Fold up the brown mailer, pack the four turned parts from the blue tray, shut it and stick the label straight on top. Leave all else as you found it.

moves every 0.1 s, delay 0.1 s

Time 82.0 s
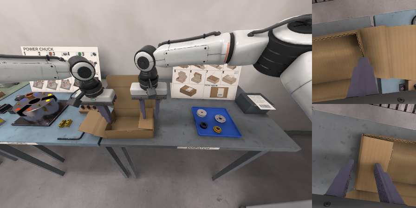C544 R495598328500600501400500498045e565517303 L445603328500600504400500502000e394517274 E495543

hold
hold
R498513501e496502501
R497525501
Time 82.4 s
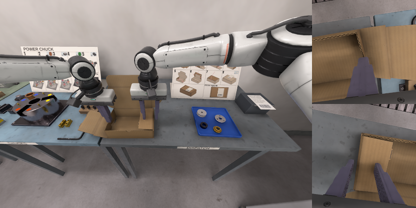C544 R495598328500600501400500498045e565517303 L445603328500600504400500502000e394517274 E495543

R497529501
R499528501
R500523501 L498516493
R501517501
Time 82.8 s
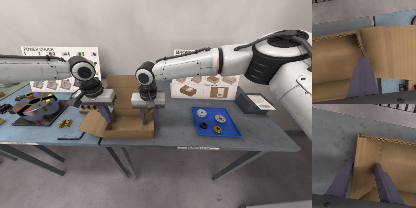C544 R494611328500600500400500498046e563523305 L445603328500600504400500502000e394517273 E495543

R501509501
R502504501500500499460
R504502502500500499460
R506501502500500500460
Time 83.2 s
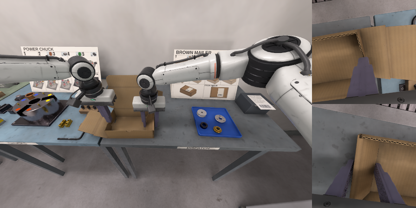C544 R495614328500600500400500498046e563524305 L445603328500600505400500502000e394517273 E495543

R507499502
R506498502500500500460
R505499502500500499490
R497498501500500500495
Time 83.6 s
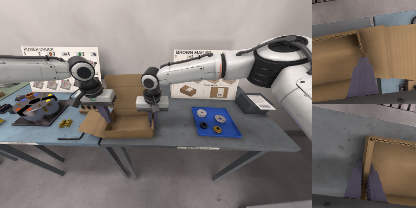C544 R498614328501600500400501498009e565524305 L445603327500600504400500502000e393517273 E495543

hold
hold
R500501501499500501483
R497500501
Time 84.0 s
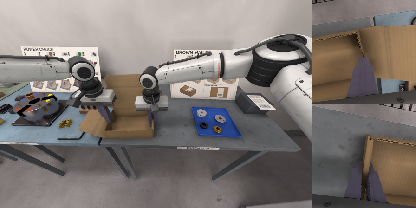C544 R498613328502600501400502498009e565523305 L445603327500600504400500502000e393517273 E495543

hold
hold
R497504501499500502506
R497508501
R497512500
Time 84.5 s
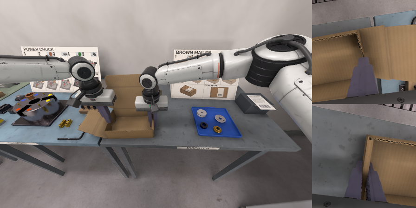C544 R498614328501600501400501498008e565524305 L445603327500600504400500502000e393517274 E495543

R497513500e497504501
R497514500
hold
hold
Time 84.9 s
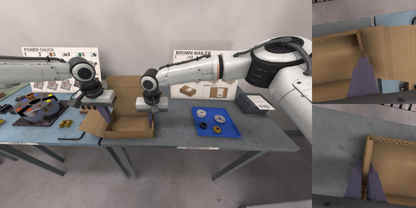C544 R498615328501600501400501498009e565524305 L445604328500600505400500502000e393517274 E495543

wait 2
R497507500499500501513
R497501500
R497500500
hold
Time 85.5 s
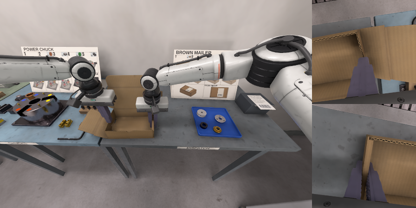C544 R498614328500600501400500498009e565524305 L445603327500600504400500502000e393517273 E495543

hold
R499501501
hold
hold
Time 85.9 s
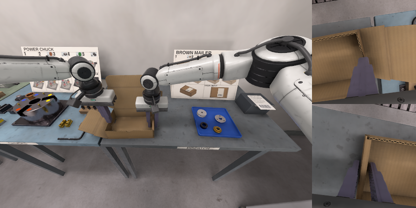C544 R498614328500600500400500498022e565524305 L445604327500600504400500502000e393517273 E495543

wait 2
R500483501
R499464501
R499461501
R500468501500500499478e501483495
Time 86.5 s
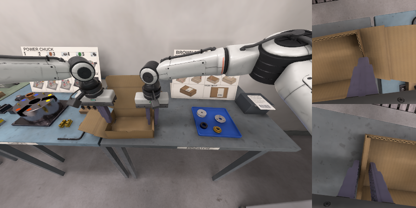C544 R497604328499600500400499498022e567519304 L445604327500600504400500502000e393517274 E495543

R499482501e499487496
R499494501
hold
hold
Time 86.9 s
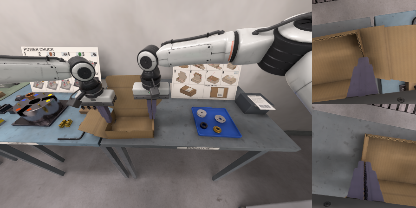C544 R498597328500600500400500498000e567515303 L445604327500600504400500502000e394517274 E495543

R499503501
R499505501
R499509501
R499512501
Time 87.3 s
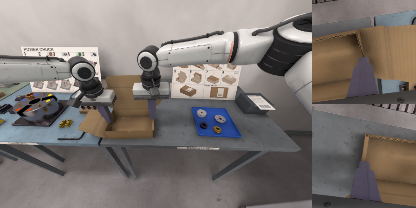C544 R498598328500600500400500498000e566516303 L445604327500600504400500502000e393517274 E495543

R499512501
R500513501
R500514501
hold
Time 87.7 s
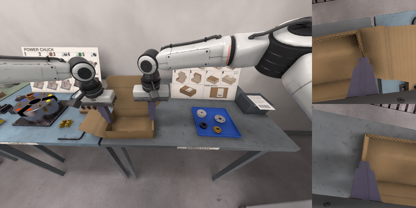C544 R497600328500600501400500498000e566517304 L445604327500600504400500502000e393517274 E495543

hold
hold
hold
L493495496497500496500
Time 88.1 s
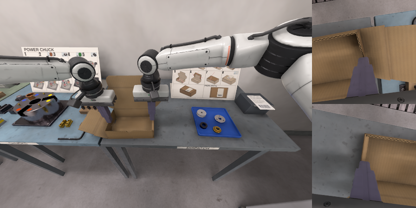C544 R497600328500600501400500498000e566517304 L445604328500600504400500502000e393517274 E495543

L487474497497500492510e484495482
L480461502498499491509e481492477
L474464503499499491500e480498477
L463481502499499491500e477506475
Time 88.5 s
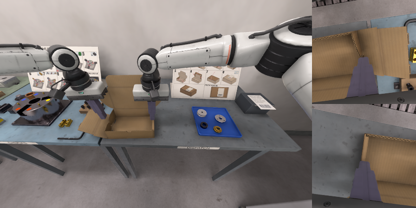C544 R497599328500600500400500498000e566517303 L439591326511599502401511501010e385516264 E495543

L454495501499499491500e477513475
L451502500499499491500e479515476
L453505500499499491500
L459514501499499491500
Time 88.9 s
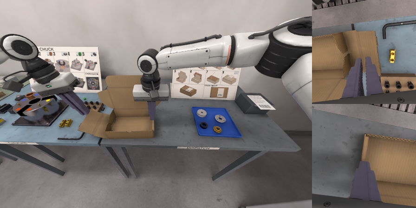C544 R498600328500600500400500498000e566517303 L422588326524597502403524499008e378520255 E495543

L468526501499500492500
L485539501499500492500
L504543502500499492506
L525524502500499493500e501507504
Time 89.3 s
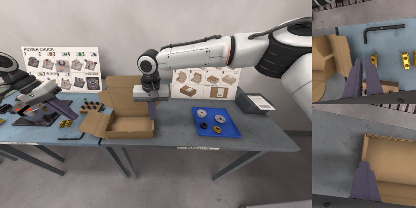C544 R498600328500600500400500498000e566517303 L409601325539592500408539498008e373531252 E495543

L538500502500499496518
L532484503500500500500
L520478502500500504512
L515478502500500508500
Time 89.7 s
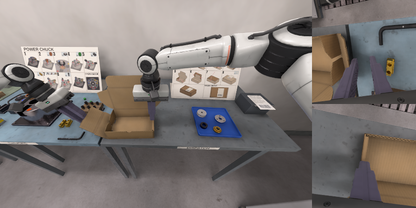C544 R497600328500600500400500498000e566517303 L422600326542591501409542498036e375528254 E495543

L517480502499500512507
L521482502499500515500
L525485502499500517500e522473521
L525489502499500517500e527473524
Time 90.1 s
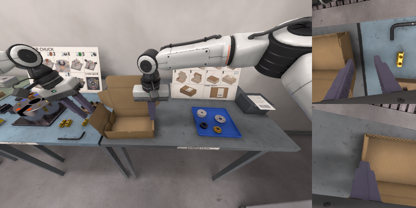C544 R498600328500600500400500498000e566517303 L430591326523597501403523497045e382518261 E495543

L524494502499500515500e528478523
L524501502499500511500
L524507502500500507500
L521514502500500503500
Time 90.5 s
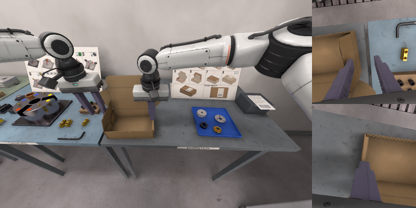C544 R497600328500600500400500498000e566517303 L441589326502600500400502497045e393511270 E495543

L517520502
L511523502
L506525502
L503528501e504508507
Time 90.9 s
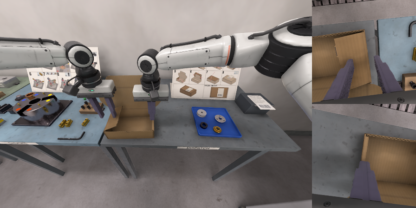C544 R497600328500600500400500498000e566517303 L448595327501600500400501497045e396513274 E495543

L502529501
L501529501
L500528501
L498524501
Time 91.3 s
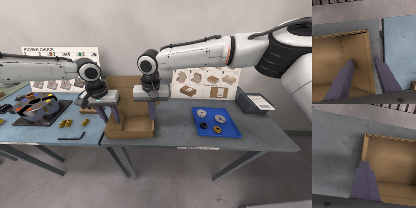C544 R497600328500600500400500498000e566517303 L449608327501600500400501497045e397519277 E495543

L498517501
L498510502
L497505502499500501460
L495502502500500501460
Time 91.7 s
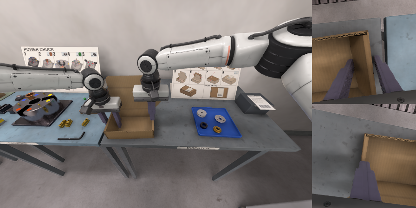C544 R497600328500600500400500498000e566517303 L449614327501600500400501497045e397521278 E495543

L493501501500500500460
L493499501
L494498502500500500461
hold
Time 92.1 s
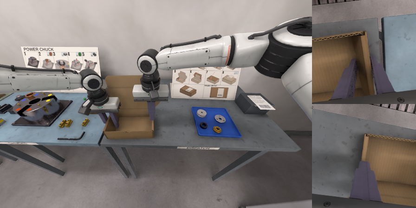C544 R497600328500600500400500498000e566517303 L447614326501600500400501497025e396521277 E495543

R502513500
hold
L501499501
hold
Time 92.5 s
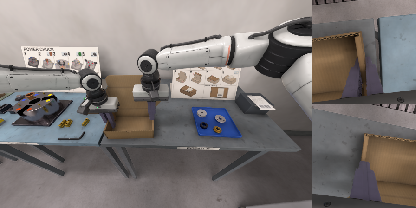C544 R497600328500600500400500498000e567517303 L446614326499600500400499497008e396521277 E495543

hold
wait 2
L501505501500500499506
L501510501
L501513501e501502501
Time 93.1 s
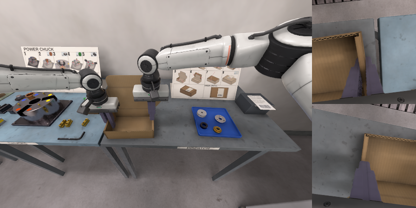C544 R497600328500600501400500498000e567517303 L446614326499600500400499497008e396521277 E495543

L501516501
L501517501500500499500
hold
hold
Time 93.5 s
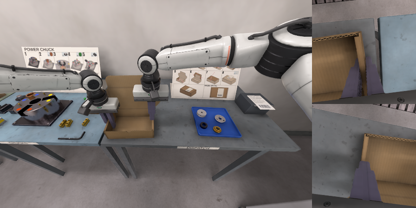C543 R497600329500600501400500498000e566517304 L446615327500600500400500497009e397521278 E495543

hold
hold
L501509501499500499513
L501503501
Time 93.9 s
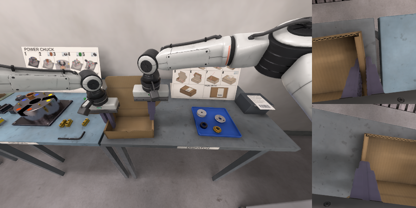C543 R497600329500600501400500498000e566517304 L446615327500600501400500497009e396521278 E495543

L501502501
L501502501
hold
hold
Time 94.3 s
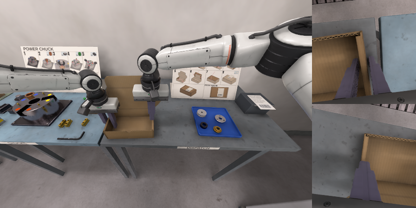C544 R497599328500600501400500498000e567517303 L446615327500600500400500497022e396521277 E495543

hold
hold
R514494499 L500482501
R528479497 L500464501
R543479496e542484488 L500459500
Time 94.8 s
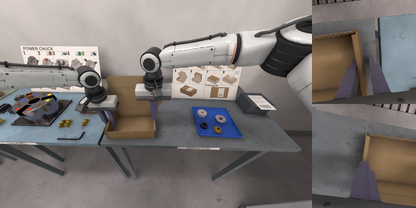C544 R503595327500600500400500498000e573514301 L446607326501600500400501497022e396517274 E495543

R555492494500500500540 L500466499500500500478
R560501494500500500540 L500482500
R561503494500500500540 L500495500
R561502494499500499540e550504475
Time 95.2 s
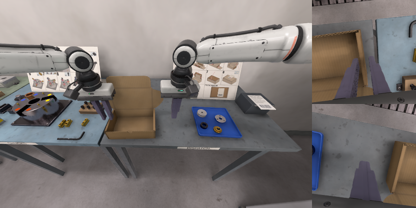C544 R529593325499600501400499498012e597514293 L446597326501600500400501497022e395514273 E495543

R560502494499500499540e546505472 Le503497501
R560502494500500499520e544509469 L500502500
R561503495e541512467 L500504501
R560507495e537515466 L500508500
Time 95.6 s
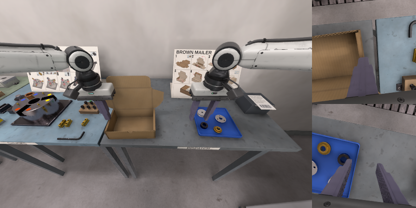C544 R553594322500600501400500498054e613516283 L446597326501600500400501497000e395514273 E495543

R556511496e531517468 L500511500
R544514498499499499500e521515476 L500512500
R530516501e512512486 L499515500
R514510503e505506494 L499515500
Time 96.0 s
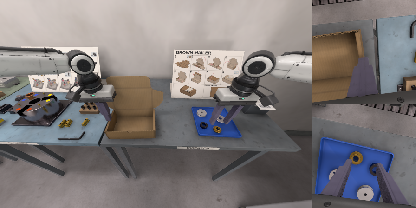C544 R576600321499600500400499497054e628525268 L446599327501600501400501497000e395515274 E495543

R504504502
L499515500
R499500502
hold
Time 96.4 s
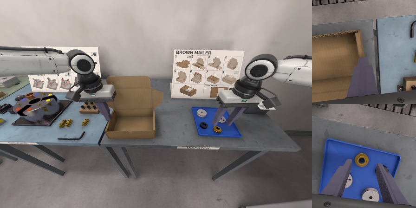C544 R577601321500600500400500497054e628525268 L446599327501600500400501497000e395515274 E495543

hold
hold
R499501503
hold
hold
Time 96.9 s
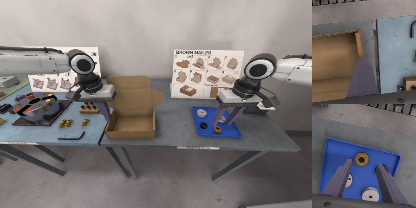C544 R577601322500600500400500497054e628525268 L446599327501600500400501497000e395515274 E495543

hold
R502512500 L496496501501514502500
R505524500 L491477502503527503526e495491492
R505528499 L482465505504531503500e490487485
R502525498 L472463505504532503500e486490482
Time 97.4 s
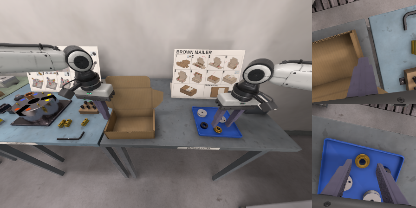C544 R578607321500600500400500497054e629527267 L443593327498600503403498524000e393511269 E495543

R500518500 L467467506504532503500e483495480
R499510501501500500468 L466470507504531503500e483498480
R500505500 L465471507504531503500e485499482
L467471507503532503500
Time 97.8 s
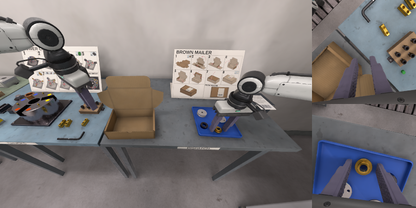C544 R579614321500600500400500497054e629528268 L431580329497600510421492561026e387510263 E495543

L474477506504532503500
L482485504504529503500
R500500500 L490492502502518503500
hold
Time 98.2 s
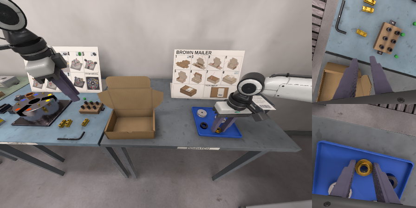C544 R579615321500600501400500497037e629529268 L418569332500599517461485591026e381512256 E495543

hold
hold
hold
hold
R500500499
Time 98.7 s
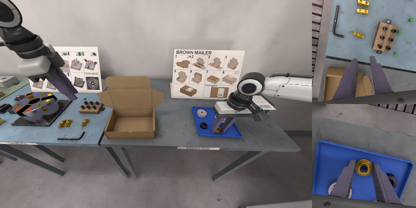C544 R578615321500600500400500497037e629529268 L418569332499599517463484592026e381512256 E495543

R501500498 L501500499
hold
hold
hold
R500473500
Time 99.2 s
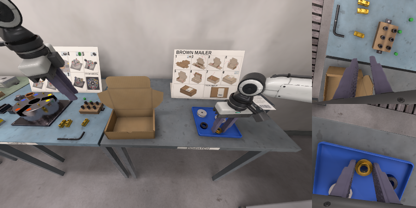C544 R579615320500600500400500497037e629529267 L418569332499599517463484592026e381512256 E495543

R497449501
R482450502
R465464503499500500500e481477521
R450481504e472477531
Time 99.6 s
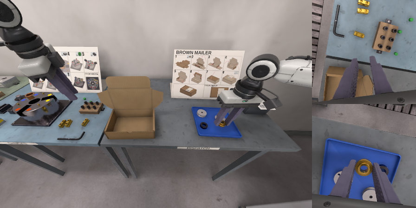C544 R575598321500600501400500497037e628525268 L418569332499599517463484592026e381512256 E495543

R442494506e466483536
R439500506e460486537
R439500505e457488534
R439500505e455491531
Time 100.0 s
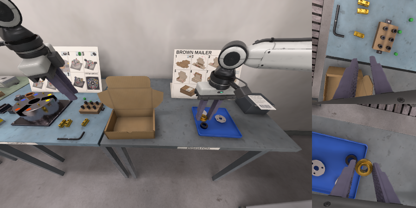C544 R548593323501600500400501497037e608514286 L418569332499599517463484592026e381512256 E495543

R439500506e452494528
R439500506e449496525
R439500506e448498521
R439499506e446500517
